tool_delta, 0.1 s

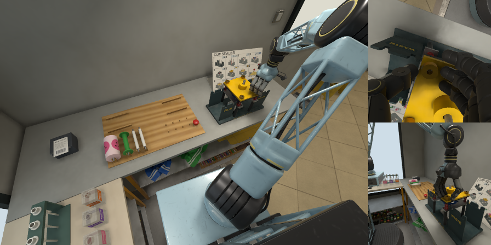R 483 663 764, 0 100 0, -77 0 -63, 37, tips 0 -32 176, 30 28 178, 0 29 178, -30 29 178. Base. Head -19 53. Camera 889, 0 80 60, 100 0 0

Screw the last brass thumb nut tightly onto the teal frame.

R500500499499499467499t500499500i500500500m500499500r500499500
